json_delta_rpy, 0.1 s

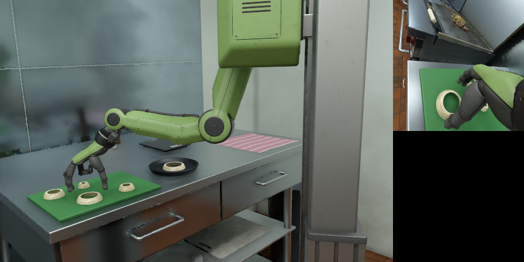R 548 -77 56, 0 0 -100, 98 22 0, 86, tips 15 -4 124, 24 97 125, 6 98 125, -10 40 66. Base. Camera 0 820 411, 23 -95 -20, -97 -22 -3

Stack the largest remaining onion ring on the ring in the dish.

{"arm": {"position": {"x": -0.7, "y": 0.7, "z": -7.1}}}
